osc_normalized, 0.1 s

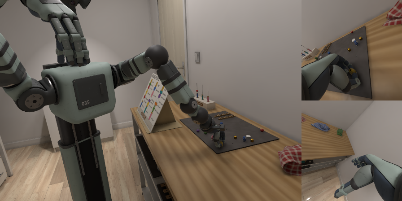R 516 -222 467, 0 0 -100, 100 0 0, 81, tips 13 -10 103, 18 89 104, 3 90 105, -11 90 102. L 515 373 10, 23 2 -97, 8 -100 0, 4, tips 15 -26 90, 15 -49 91, 6 -37 59, -8 -34 52. Base. Camera 886 -377 482, -70 65 -28, 70 71 -9

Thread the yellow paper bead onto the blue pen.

[0.000, 0.000, 0.000, 0.000, 0.000, 0.000, -1.00, 0.000, 0.000, 0.000, 0.000, 0.000, 0.000, 0.000, 0.000, 0.000, 0.000, 0.000, 0.000, 0.000, 0.000, 0.000, 0.000, 0.000, 0.000, 1.00, -0.003, -0.007, 0.000, 0.000, 0.000, 0.000, 0.000, 0.000, 0.000, 0.000, 0.000, 0.000, 0.000, 0.000, 0.000]
